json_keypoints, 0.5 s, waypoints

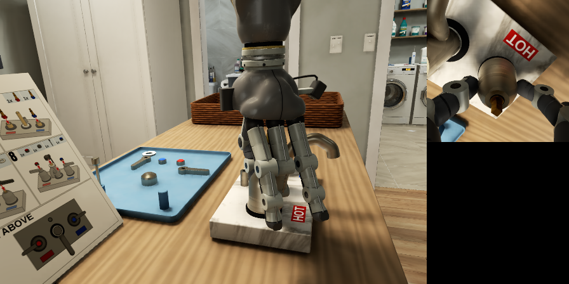R 450 115 922, 0 0 -100, -65 76 0, 44, tips 0 -35 175, 30 103 173, 0 32 178, -30 96 176. Base. Camera 327 537 1117, 43 -86 -28, -90 -43 -5
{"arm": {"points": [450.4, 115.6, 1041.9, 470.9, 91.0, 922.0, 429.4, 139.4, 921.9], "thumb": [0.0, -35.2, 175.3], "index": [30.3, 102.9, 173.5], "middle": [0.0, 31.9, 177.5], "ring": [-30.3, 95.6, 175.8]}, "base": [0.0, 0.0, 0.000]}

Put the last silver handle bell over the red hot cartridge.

{"arm": {"points": [450.6, 116.3, 1041.1, 473.5, 88.7, 921.1, 427.1, 142.9, 921.0], "thumb": [0.0, -39.7, 175.6], "index": [30.3, 103.9, 173.5], "middle": [0.0, 36.0, 177.9], "ring": [-30.3, 95.5, 175.9]}, "base": [0.1, 0.0, 0.000]}
